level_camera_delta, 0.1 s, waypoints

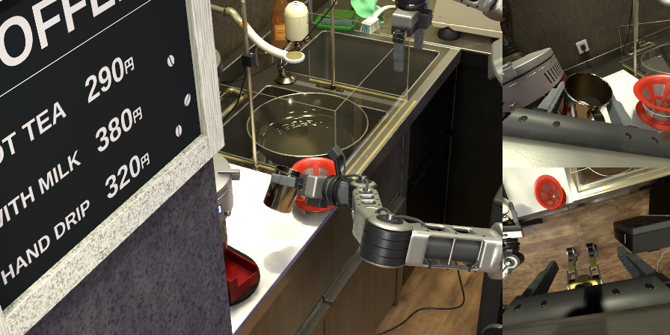R 304 903 1736, 0 100 0, 51 0 86, 110. L 8 1123 1575, -77 18 61, 60 53 60, 71. Camera 1325, -4 57 82, 100 7 0

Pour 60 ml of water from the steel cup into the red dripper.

R500500500 L517494540484507500490
